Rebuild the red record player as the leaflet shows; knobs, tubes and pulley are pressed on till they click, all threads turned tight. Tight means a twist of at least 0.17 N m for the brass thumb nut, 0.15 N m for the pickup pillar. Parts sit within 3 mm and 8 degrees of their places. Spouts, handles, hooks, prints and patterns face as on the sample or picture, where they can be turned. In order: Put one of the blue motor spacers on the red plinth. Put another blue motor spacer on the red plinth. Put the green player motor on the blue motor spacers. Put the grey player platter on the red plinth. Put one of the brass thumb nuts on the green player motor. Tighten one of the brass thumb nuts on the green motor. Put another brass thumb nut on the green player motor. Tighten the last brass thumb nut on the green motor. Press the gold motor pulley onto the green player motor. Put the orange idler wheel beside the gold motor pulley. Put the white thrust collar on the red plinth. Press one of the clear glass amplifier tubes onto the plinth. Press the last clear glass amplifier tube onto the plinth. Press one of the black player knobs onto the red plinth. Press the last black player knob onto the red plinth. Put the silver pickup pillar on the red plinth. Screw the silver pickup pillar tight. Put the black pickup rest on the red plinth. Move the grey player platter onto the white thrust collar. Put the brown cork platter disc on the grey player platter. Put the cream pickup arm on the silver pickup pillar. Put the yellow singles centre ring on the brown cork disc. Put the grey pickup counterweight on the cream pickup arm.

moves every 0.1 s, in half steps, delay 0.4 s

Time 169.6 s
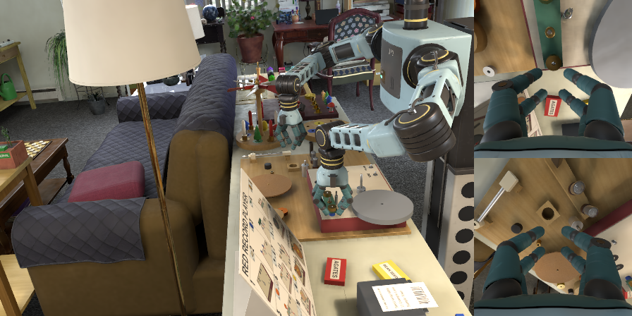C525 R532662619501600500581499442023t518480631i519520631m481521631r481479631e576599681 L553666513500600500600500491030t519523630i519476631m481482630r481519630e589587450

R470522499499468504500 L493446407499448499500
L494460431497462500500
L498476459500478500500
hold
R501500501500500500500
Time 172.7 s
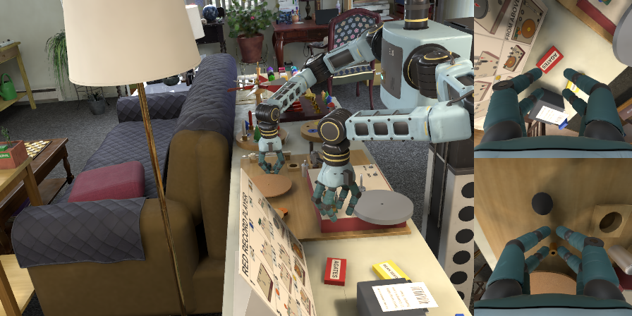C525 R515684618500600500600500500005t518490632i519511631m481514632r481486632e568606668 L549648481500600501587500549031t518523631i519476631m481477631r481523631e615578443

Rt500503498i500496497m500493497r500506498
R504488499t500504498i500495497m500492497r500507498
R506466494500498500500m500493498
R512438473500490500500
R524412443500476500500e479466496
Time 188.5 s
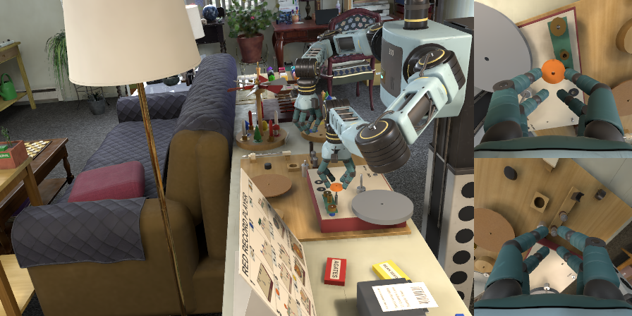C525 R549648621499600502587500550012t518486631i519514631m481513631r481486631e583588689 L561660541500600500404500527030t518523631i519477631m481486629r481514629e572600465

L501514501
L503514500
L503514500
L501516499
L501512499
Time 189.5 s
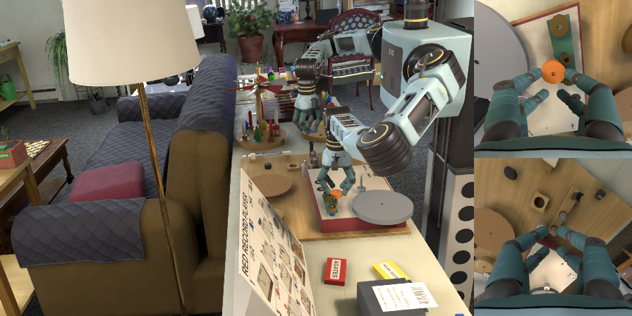C525 R549648621499600502587500550012t518486631i519514631m481513631r481486631e583588689 L561666540500600500403500526030t518523631i519477631m481486629r481514629e573602465

L501498499t500501500i500499500m500499500r500501500
L501494499t500503500i500497500m500496500r500503500
L500478497499498501500t500505500i500495500m500494500r500506500
L494458494494498503500t500508500i500493500m500488502r500512502
L467440482480494506500t500504500i500495500m500489502r500512502
L439436469463490509500i500498500m500491502r500510502
L406462454444484512500t500499500e435468562
L386496446430482513500t500495500i500505500m500501500r500499501e420450584
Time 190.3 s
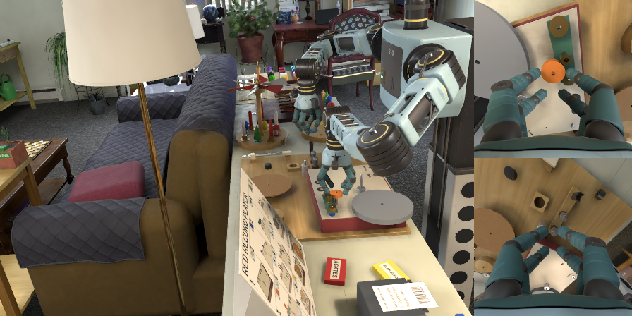C525 R549648621499600502587500550012t518486631i519514631m481513631r481486631e583588689 L561665540500600500403500526038t518527631i519473631m481482629r481518629e573602465

L376530439424480513500t500495500r500497500e414438604
L373548436422480511500t500498499i500504499m500505499r500496499e420442620
L377558437425482511500t500495499i500509498m500510498r500490498e436462627
L383560440429484510500t500498499i500503499m500503499r500497499e453496635
L394560446437486508500t500495500i500507499m500505499r500494499
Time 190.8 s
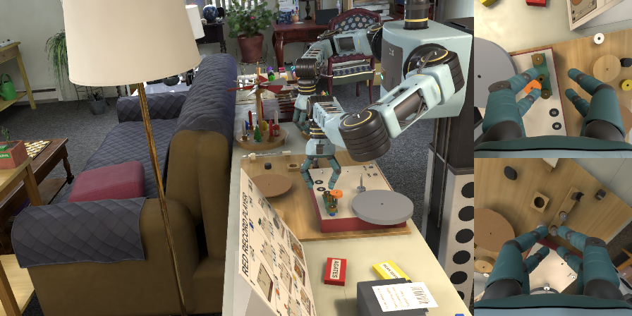C525 R549648621499600502587500550012t518486631i519514631m481513631r481486631e583588689 L545657532495595469402501517040t518528631i519472631m481473631r481528631e564596473

L407558452445488508500t500501501i500497501m500496501r500504501
L429554462458490506500
L450546471469494506500
L473530482482498505500
L489516492
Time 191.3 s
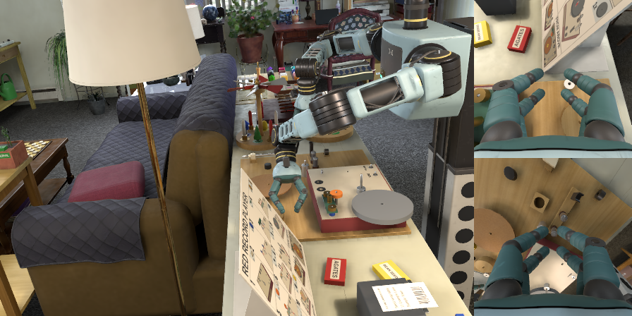C525 R549648621499600502587500550012t518486631i519514631m481513631r481486631e583588689 L521669519498568427400502504027t518523630i519479630m481480630r481521630e551591498

hold
hold
hold
L501500499500500500500
hold
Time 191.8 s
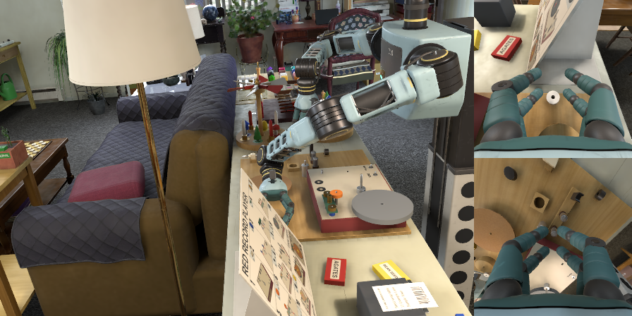C525 R549648621499600501587500550012t518486631i519514631m481513631r481486631e583588689 L513676515500554416400500500033t518525631i519476631m481476631r481525631e552600513

hold
hold
hold
hold
hold
L503512497501500499500
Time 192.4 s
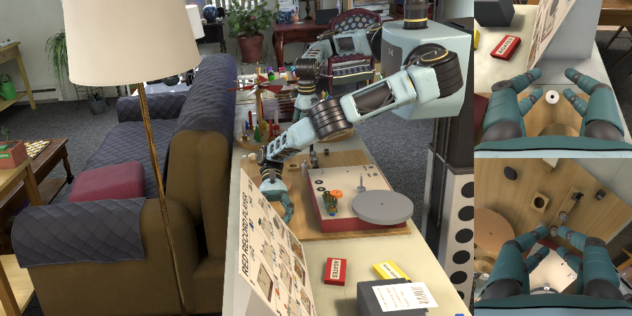C525 R549648621499600501587500550012t518486631i519514631m481513631r481486631e583588689 L513676515500554416400499500033t518525631i519476631m481476631r481525631e553601514

L503526494
L503536494
L504536496t500494500i500506500m500505500r500494500
L504526499t500487500i500512500m500512500r500488500
L503516500r500488500
L501506499t500496499i500505499m500505499r500495499
Lt500499498i500505497m500508497r500492497
Lt500500498
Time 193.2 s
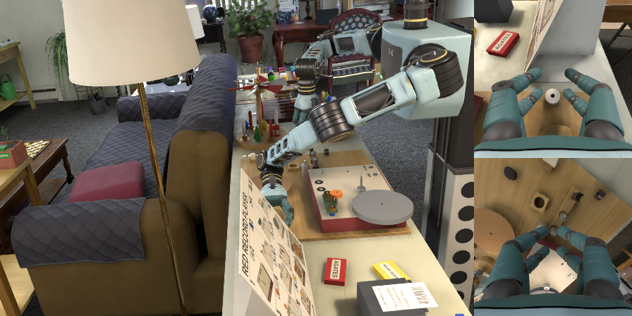C525 R549648621499600501587500550012t518486631i519514631m481513631r481486631e583588689 L513681514500554416400500500031t518524631i519476631m481476631r481524631e554604516

hold
hold
hold
hold
hold
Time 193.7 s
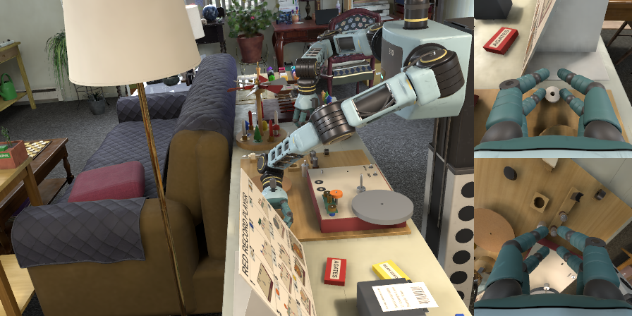C525 R550648621499600501587500550012t518486631i519514631m481513631r481486631e583588689 L513683514500554416400500500010t518514630i519488629m481481631r481518631e555605517

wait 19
L506482500
L511460503500498500500
L530430512500492500500
L553408523500484500500
L580402538500476500500e478430476
L603408549500470500500e479420499
L617422557499466499500e483414520
L627436561499462499500e488426533
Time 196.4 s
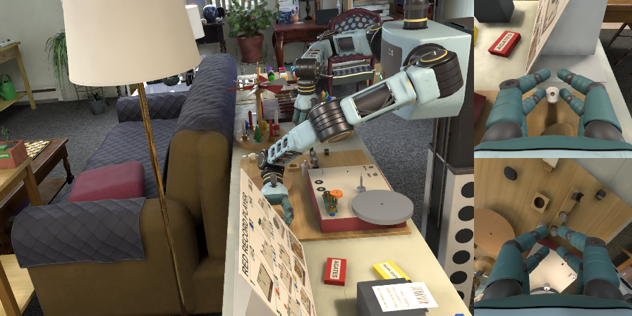C525 R549648621499600501587500550012t518486631i519514631m481513631r481486631e583588689 L514678515501555416400500499008t518513629i519489628m481481631r481518631e553602514

L633448564499458499500e494444533
L636456564500456497500e496454535
L634462562500458497500e499466527
L633466561500460497500
L627472558499462499500
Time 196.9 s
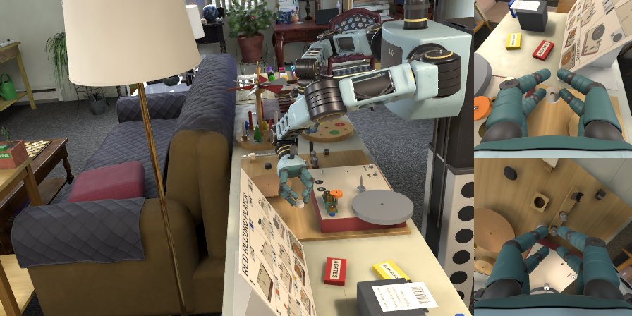C525 R549648621499600501587500550012t518486631i519514631m481513631r481486631e583588689 L534661525515555418402499481008t518513629i519489628m481481631r481518631e549586512

L620476557499462499500
L611482552499464499500
L601486548500468497500
L584494539500474497500
L566502530501480499500
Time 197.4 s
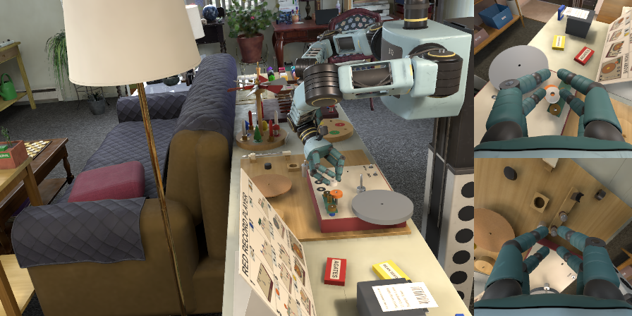C525 R549648621499600501587500550012t518486631i519514631m481513631r481486631e583588689 L560653538537555425410499456008t518513629i519489628m481481631r481518631e549579517

L543506519501486499500
hold
hold
hold
hold
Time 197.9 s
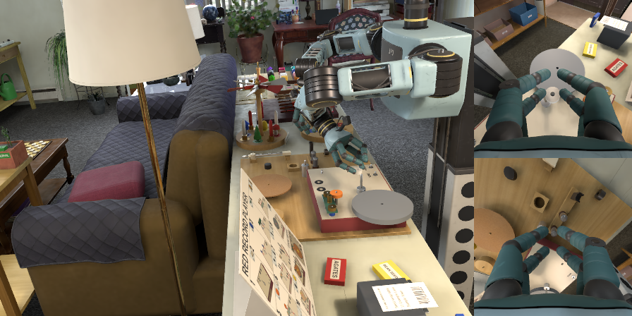C525 R549648621499600501587500550012t518486631i519514631m481513631r481486631e583588689 L580651548551555434421500439008t518513629i519489628m481481631r481518631e549581519

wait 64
L501502499
L501506499499500501500
L501510499
L501512499
L501514499
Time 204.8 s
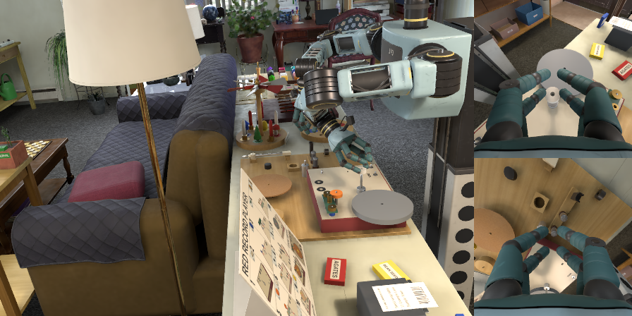C525 R549648621499600501587500550012t518486631i519514631m481513631r481486631e583588689 L582652549554555436423500436008t518513629i519489628m481481631r481518631e549582519

L501514499
L503514497
L503514497
L503514497
L501514499
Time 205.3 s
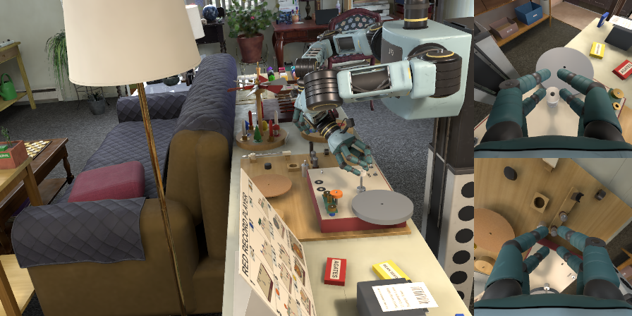C525 R549648621499600501587500550012t518486631i519514631m481513631r481486631e583588689 L582654549553555435423499436008t518513629i519489628m481481631r481518631e549583520

L501514499
L501514499
L501514499
L501514499
L501514499
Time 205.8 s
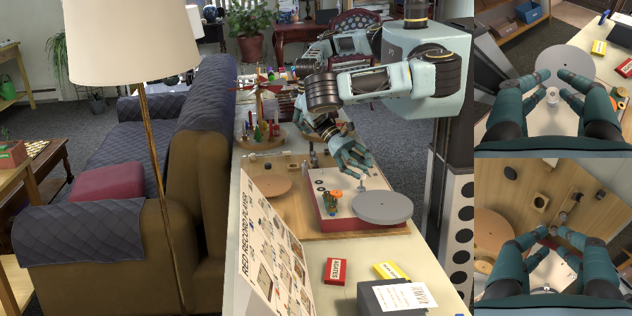C525 R549648621499600501587500550012t518486631i519514631m481513631r481486631e583588689 L582657549553554435423500436008t518513629i519489628m481481631r481518631e549585521

L503514497
L503514497
L503514497
L501514499
L501514499
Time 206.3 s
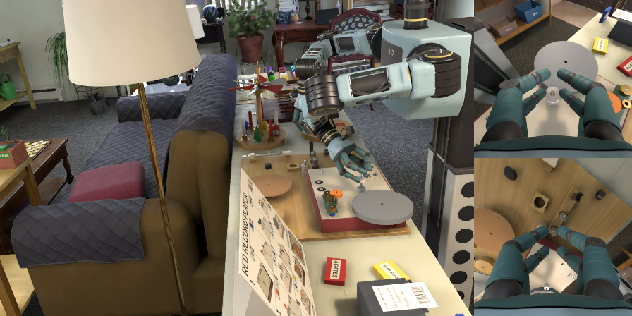C525 R549648621499600501587500550012t518486631i519514631m481513631r481486631e583588689 L582660549553555435423499436008t518513629i519489628m481481631r481518631e550587521

L501514499
L501514499
L501514499
L501514499
L503510497
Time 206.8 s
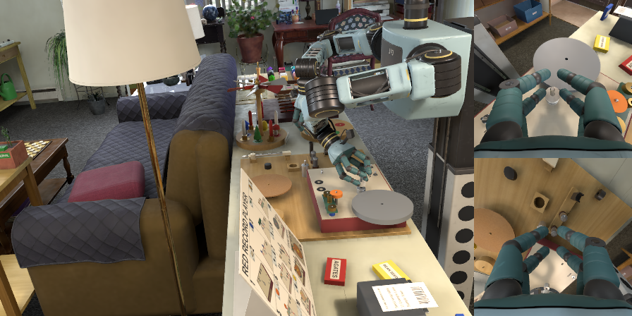C525 R549648621499600501587500550012t518486631i519514631m481513631r481486631e583588689 L582663549553555435423499436008t518513629i519489628m481481631r481518631e550589522

L503506497
hold
hold
hold
hold
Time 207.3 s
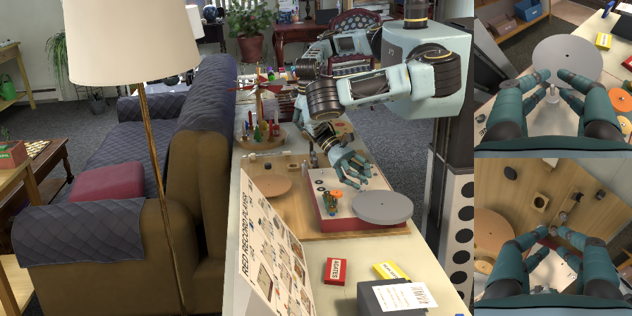C525 R549648621499600501587500550012t518486631i519514631m481513631r481486631e583588689 L582666549553554435423499436008t518513629i519489628m481481631r481518631e551591523

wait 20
Lm500507497r500493497
L501500499t500504501i500495502m500503499r500498499
L501498499t500509502i500489503m500497500r500504500
L501494499t500511501i500487502m500494500r500506500
L503474497t500508501i500490501m500494500r500506500
R501500496500498500500t500495500i500506500m500506500r500494500 L501450496
R495506485500490500500t500492500i500508500m500508500r500492500 L498416487503502503500r500502500
R487514468500478500500 L490396471509506505500
R473530441499458499500 L472410431522518515500
R463540417499440499500t500499500 L453440391536530523500
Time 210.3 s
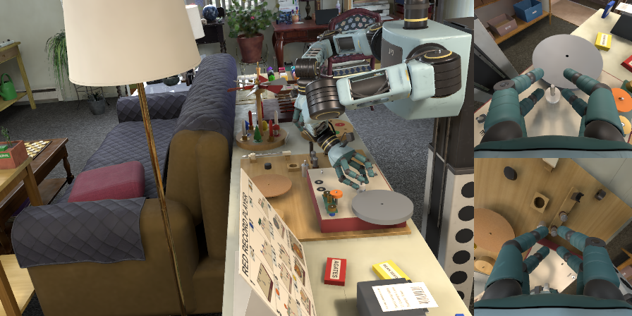C525 R549648621499600501587500550012t518486631i519514631m481513631r481486631e583588689 L582665549553555435423500436030t518524631i519478631m481477631r481523631e551590523

R456548402499430499500 L439468358547540529500
R456550399497428500500 L433484344553544529500
R463542414499438501500 L433490341556544529500
R473530435499454501500 L435494346557546524500e642478262
R487516462499472501500 L436496347560546521500e698520266
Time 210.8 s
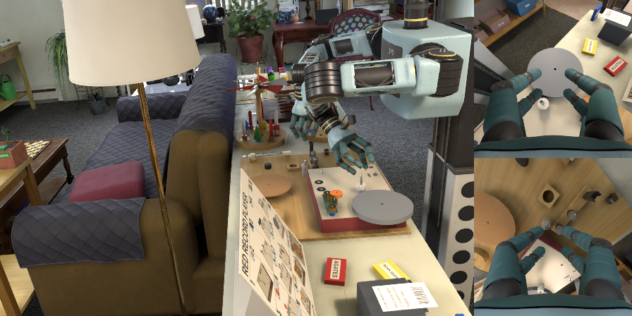C525 R546652614500600501575500566027t518478631i519521631m481521631r481479631e576592683 L578649541544565438418500442034t518525631i519475631m481475631r481525631e548574509

L436500350560546519500e742570292
R500502494 L436502350560544516500e760598342
L439502356555542512500
L449502374544536509500
L461502402531526508500
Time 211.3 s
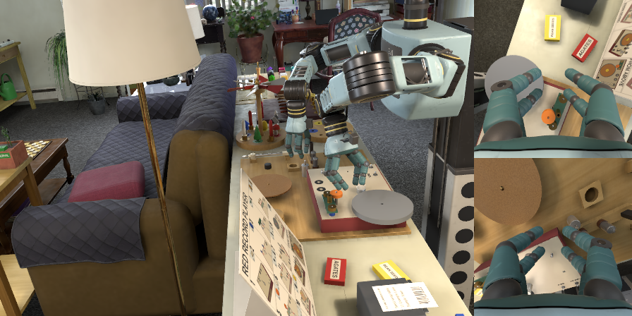C525 R538660598501600500544499590027t518478631i519522631m481521631r481479631e564597669 L563647510514591461405502469034t518525631i519475631m481475631r481525631e569564464

L476500441517516505500
L488500472509508503500
hold
hold
hold
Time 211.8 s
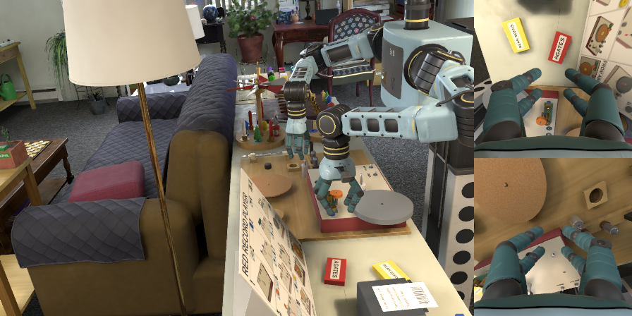C525 R538660597500600500542500591027t518478631i519522631m481521631r481479631e564597669 L552648486502600494400502495034t518525631i519475631m481475631r481525631e611579443

hold
hold
hold
R501500504 L503498506
hold
hold
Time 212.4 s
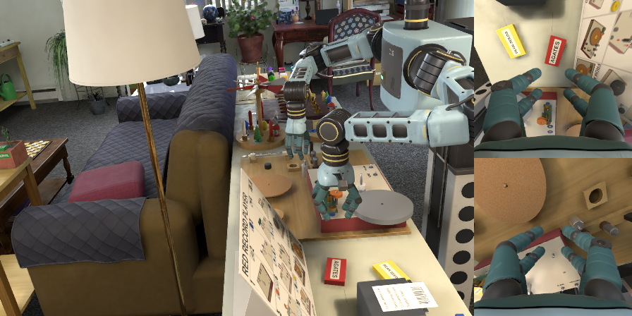C525 R538660597500600500542500591027t518478631i519522631m481521631r481479631e564597669 L549648481501600500400501500034t518525631i519475631m481475631r481525631e615581443

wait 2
B499499500
B492494500
B480486499
B467477499
B460472499
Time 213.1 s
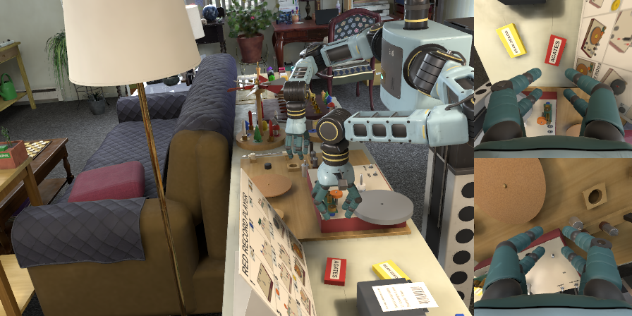C525 R538660597500600500542500591027t518478631i519522631m481521631r481479631e564597669 L549648481501600500400501500034t518525631i519475631m481475631r481525631e614581443

B460471499
B467477499
B480486499
hold
hold
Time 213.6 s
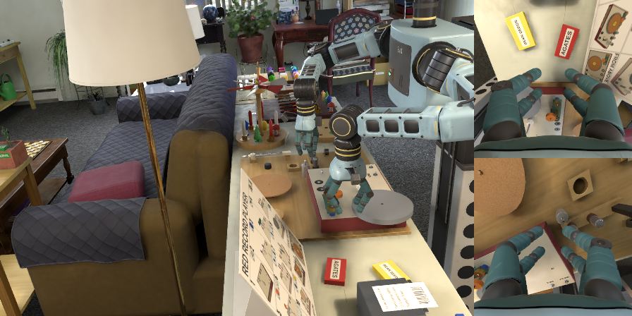C525 R547661604501600500543500591027t518478631i519522631m481521631r481479631e576597678 L558648487501600500400501500034t518525631i519475631m481475631r481525631e626581451

hold
hold
hold
hold
hold
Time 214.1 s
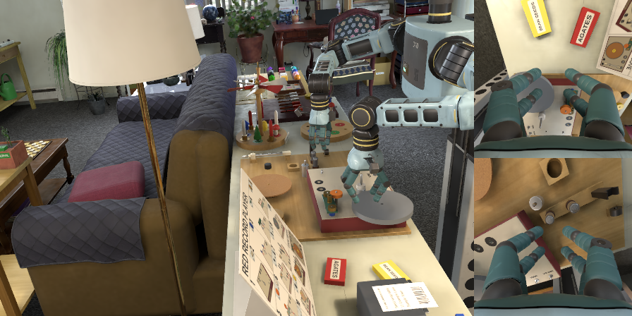C525 R559660613500600500543500590027t518478631i519522631m481521631r481479631e585597684 L570648496500600500400500500034t518525631i519475631m481475631r481525631e634580458

hold
hold
hold
hold
hold
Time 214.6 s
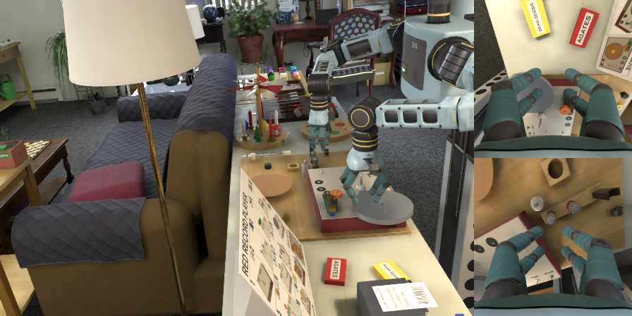C525 R559660613500600500543500590027t518478631i519522631m481521631r481479631e585597684 L570648496500600500400500500034t518525631i519475631m481475631r481525631e634581458

hold
R503510497
R504518496
R506526497
R504526499
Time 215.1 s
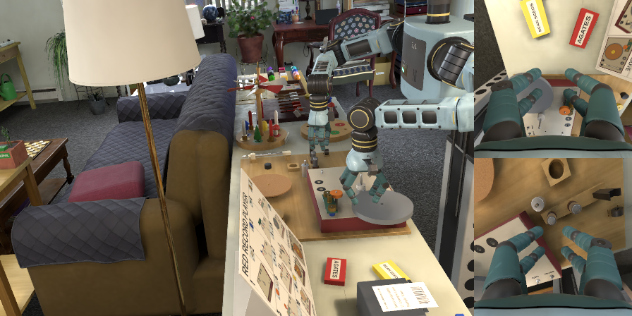C525 R559660612500600500543500590027t518478631i519522631m481521631r481479631e585597684 L570648496501600500400501500034t518525631i519475631m481475631r481525631e634581458

R503520500
hold
hold
hold
hold
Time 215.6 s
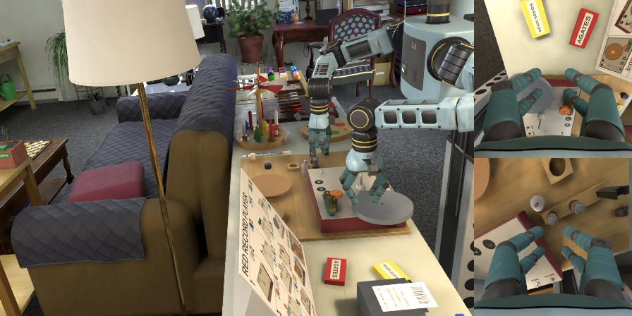C525 R559664612501600500543500590027t518478631i519522631m481521631r481479631e585599683 L569648496501600500400501500034t518525631i519475631m481475631r481525631e634581458

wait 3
R501514501500498503500
R500528503
R501540501
R503542503
R501540501
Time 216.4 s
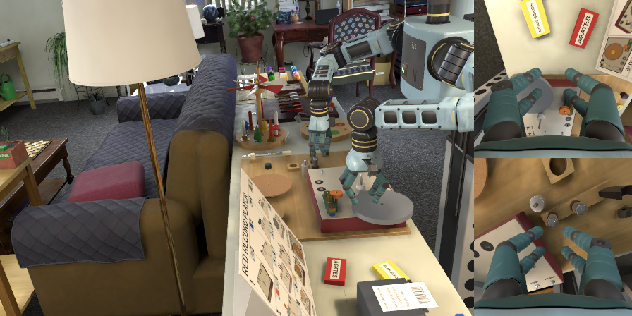C525 R559665611500600500543500590027t518478631i519522631m481521631r481479631e585600683 L569648496501600500400501500034t518525631i519475631m481475631r481525631e634581458

R501538501
R503538503
R503534503t500506500i500494500m500494500r500507500
R501526501t500502499i500497499m500497499r500503499
Rt500506498i500491497m500491497r500509497
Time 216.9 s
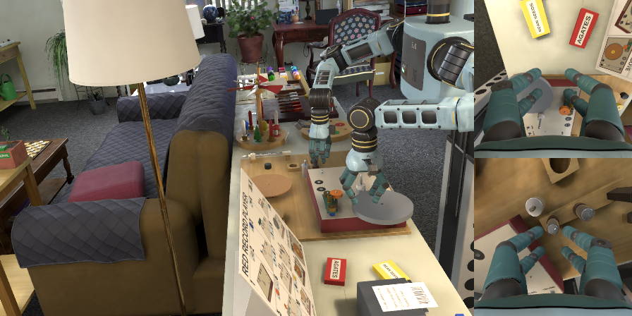C525 R559673611500600500542500591027t518478631i519522631m481521631r481479631e586602682 L569648496501600500400501500034t518525631i519475631m481475631r481525631e634581458

R501506501t500505500i500495500m500495500r500505500
R501502501t500503501
Rt500497501i500502501m500498501r500502501
Rt500501499i500499499m500501500r500499500
Rt500506498i500492498m500494498r500506498
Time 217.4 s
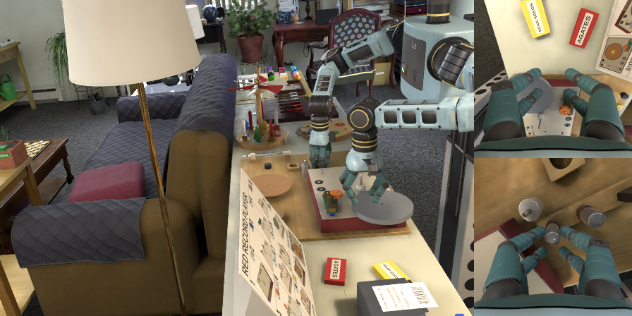C525 R559679612500600500542500591018t518483630i519517630m481515630r481485630e586605681 L569648496501600500400501500034t518525631i519475631m481475631r481525631e634581458

Rt500511496i500486495m500489495r500512495
Rt500512496i500483494m500486494r500515494
Ri500483493r500510495
R501492501r500508496
R501478501
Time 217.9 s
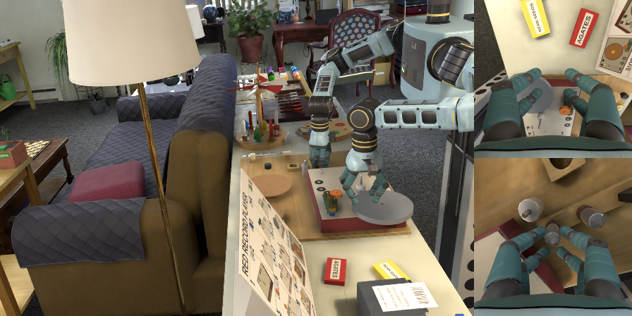C525 R559679612499600500542500591016t518484631i519516631m481511630r481489630e586605681 L569648496501600500400501500034t518525631i519475631m481475631r481525631e634581458

R501452496
R501424487
R501408462
R497406425
R496426385
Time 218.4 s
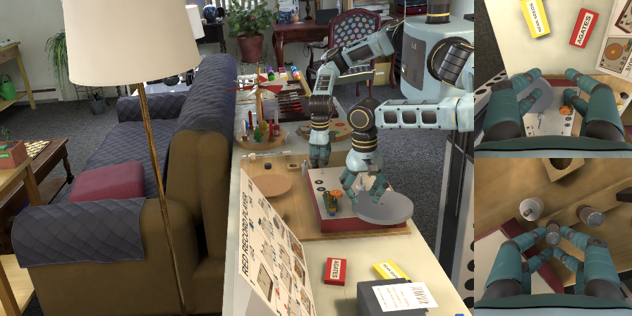C525 R559677612499600500542500591015t518485630i519516631m481506628r481495628e586605681 L569648496501600500400501500034t518525631i519475631m481475631r481525631e634581458

R493454357
R493482346
R494500345499500499500
R494512353
R496520366
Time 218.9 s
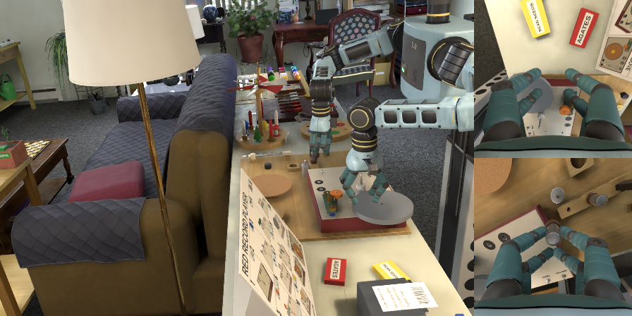C525 R558661599499600500542500591015t518485630i519516631m481506628r481495628e581600675 L570648496501600500400501500034t518525631i519475631m481475631r481525631e634581458

R496526388
R497530414
R499526443
hold
R501508490499502501500
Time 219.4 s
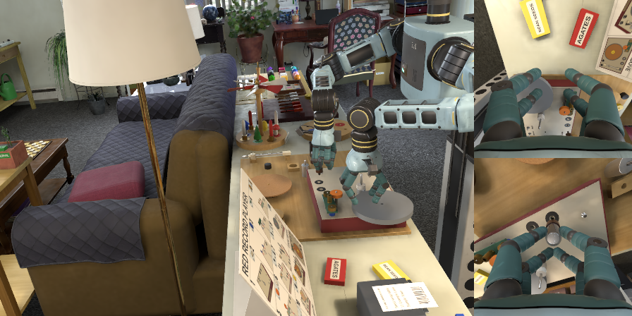C525 R556662568501600501542499591015t518485630i519516631m481506628r481495628e574602645 L569648496501600500400501500034t518525631i519475631m481475631r481525631e634581458

hold
hold
R501500501499500501500
hold
hold
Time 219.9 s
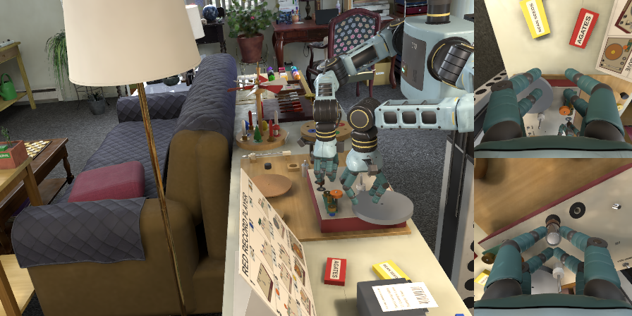C525 R556666559501600500542500591015t518485630i519516631m481506628r481495628e575603633 L569648496501600500400501500034t518525631i519475631m481475631r481525631e634581458

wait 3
R501502504
R501506504
R501510504
R500512503
R501512501
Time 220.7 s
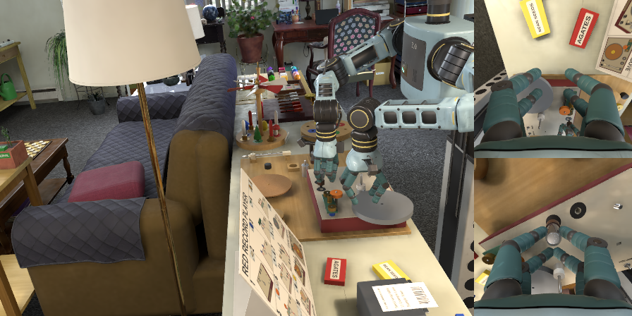C525 R556666559500600500543500590015t518485630i519516631m481506628r481495628e575603633 L569648496501600500400501500034t518525631i519475631m481475631r481525631e634581458

R501512501
R504512501
R503512503
R503510503
R501510501
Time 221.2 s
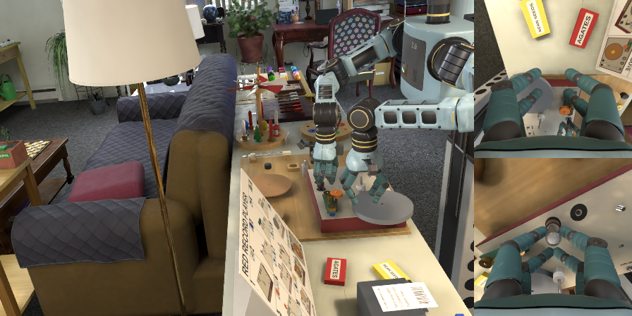C525 R556668559500600500543500590015t518485630i519516631m481506628r481495628e575604633 L569648496501600500400501500034t518525631i519475631m481475631r481525631e634581458

R501510501
hold
hold
R501498501
hold
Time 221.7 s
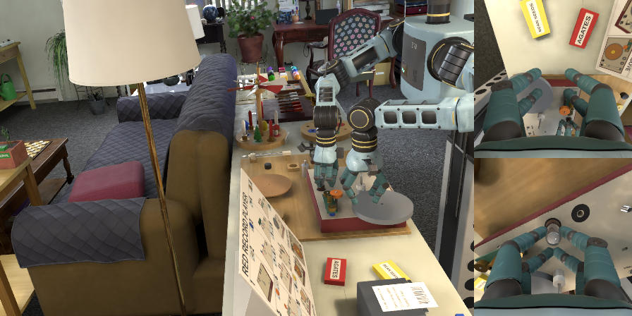C525 R556671559500600500543500591015t518485630i519516631m481506628r481495628e576605633 L569648496501600500400501500034t518525631i519475631m481475631r481525631e634581458

hold
hold
R500500503500500500500
hold
Rt500515494i500475488m500485492r500514492
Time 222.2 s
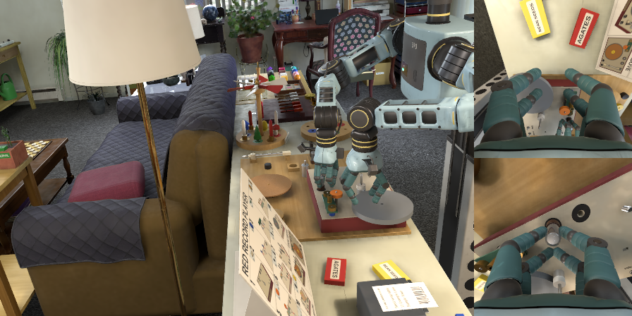C525 R556671559500600500543500590014t518485630i519516631m481506628r481495628e576605632 L569648496501600500400501500034t518525631i519475631m481475631r481525631e634580458

Rt500524488i500463476m500472481r500527481
R503504503t500530482i500456466m500466472r500533472
R503510503r500533472
R503516503i500456466r500533472
R501522501
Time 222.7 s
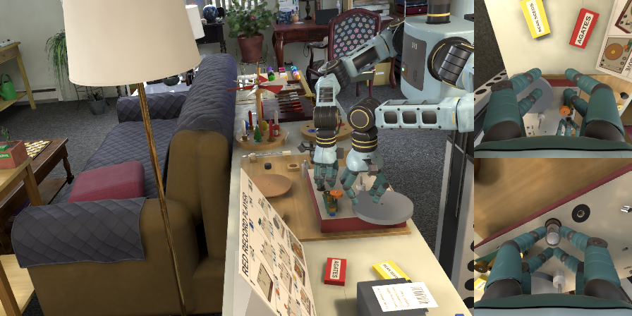C525 R556671559500600500543500590014t518485630i519515631m481506628r481495628e576605632 L570648496501600500400501500034t518525631i519475631m481475631r481525631e634581458

R500526503t500529483
R500524503
Rt500530482i500457467
R500522503500500497500
hold
